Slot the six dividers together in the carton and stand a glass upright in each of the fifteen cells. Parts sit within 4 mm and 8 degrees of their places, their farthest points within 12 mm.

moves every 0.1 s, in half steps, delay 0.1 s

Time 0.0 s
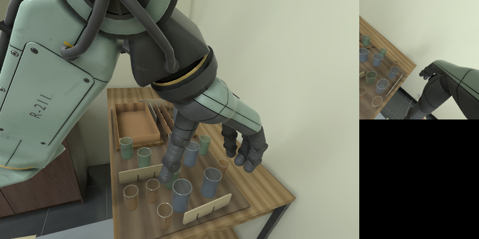C530 R518548306500600500589500545115t519487648i527625649m505626650r484626645e432550300

hold
B500500502
B500500508
B500500517
B500500526
R500500504 B500500533
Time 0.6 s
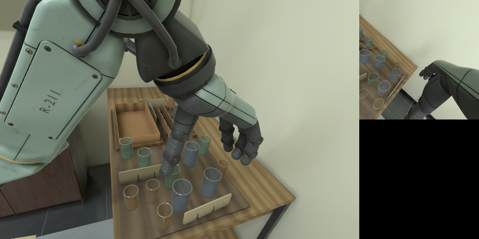C530 R517548313500600500587500549115t519487648i527625649m505626650r484626645e432550303

B500500540
B500500546
B500500552
R498500502 B500500557
B500500561
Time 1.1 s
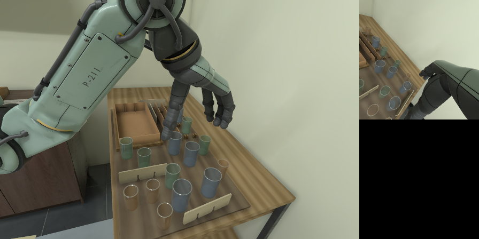C530 R513548343500600500577500564115t519487648i527625649m505626650r484626645e431550317

B500500563
B500500565
B500500567
B500500566
B500500565
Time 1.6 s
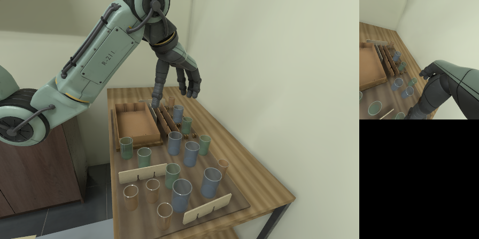C530 R498548380500600500558500581115t519487648i527625649m505626650r484626645e425550335

B500500562
B500500559
B500500554
B500500549
B500500542
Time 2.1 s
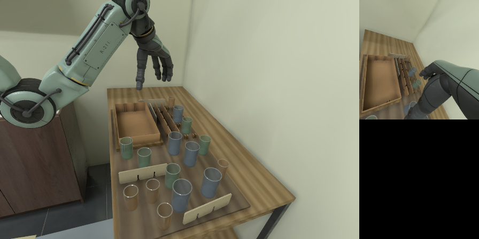C530 R477548409500600500539500592115t519487648i527625649m505626650r484626645e416550349

B500500536
R502498498 B500500529
B500500521
B500500512
R502502498 B501500504
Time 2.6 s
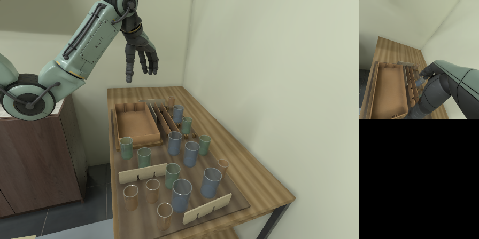C530 R467548421500600500530500595115t519487648i527625649m505626650r484626645e411550355

B509500500
B522500499
B535500500
B544500500
B549500500
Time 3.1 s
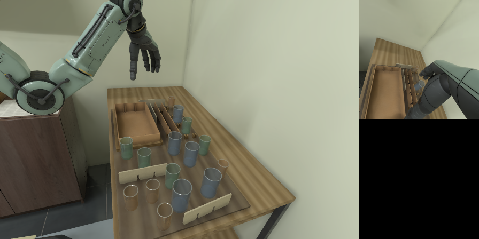C530 R471548433500600500530500595115t519487648i527625649m505626650r484626645e415550368

R500500502 B549500500
B544500500
B534500500
B522500500
hold
